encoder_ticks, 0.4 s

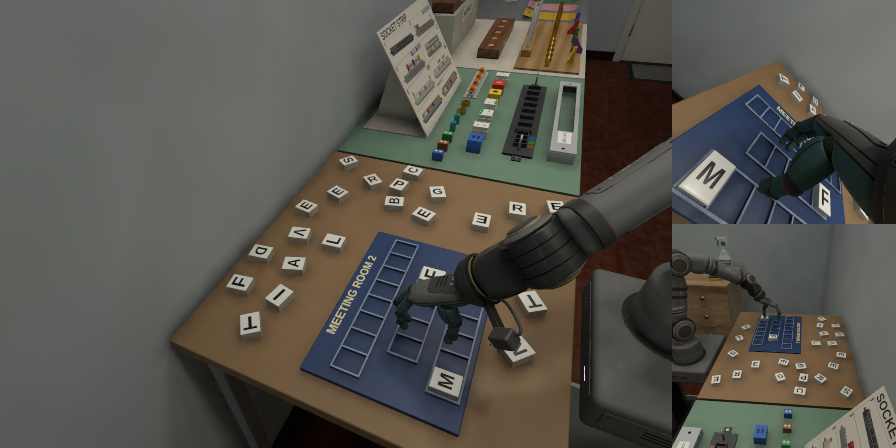R joints -48 5 -7 117 -41 38 73, 419 232 58, 0 1 -100, 100 -6 0, 51, tips 12 7 104, 18 71 105, 3 71 105. Torso joints 379. Base. Camera 362 580 556, 36 -67 -65, -90 -43 -6
1499,2100,1967,3375,1579,2483,2882,51,12,7,104,18,71,105,3,71,105,379,0,0,2048

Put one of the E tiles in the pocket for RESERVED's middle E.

1658,2176,1893,3288,1700,2396,2648,51,13,7,104,18,71,105,3,71,106,379,0,0,2048
